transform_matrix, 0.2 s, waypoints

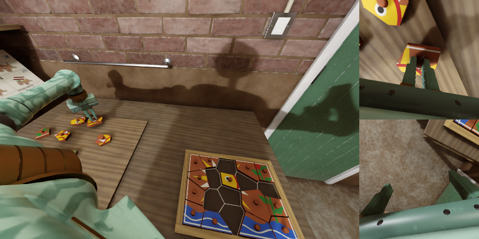R 402 -364 1000, 1 1 -100, 42 91 1, 110. L 283 719 861, 1 -1 -100, 97 -24 1, 12. Base. Head 37 42. Camera 173 51 1287, 59 45 -67, 60 -80 0
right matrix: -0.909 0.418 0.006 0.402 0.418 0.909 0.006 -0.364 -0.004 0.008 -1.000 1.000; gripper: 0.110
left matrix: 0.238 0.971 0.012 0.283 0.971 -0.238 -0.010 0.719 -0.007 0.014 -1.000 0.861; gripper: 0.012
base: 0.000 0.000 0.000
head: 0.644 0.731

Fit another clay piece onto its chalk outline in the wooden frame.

right matrix: -0.909 0.417 0.006 0.402 0.418 0.909 0.006 -0.364 -0.003 0.008 -1.000 1.000
left matrix: 0.275 0.961 0.012 0.293 0.961 -0.275 -0.010 0.683 -0.006 0.014 -1.000 0.883; gripper: 0.000
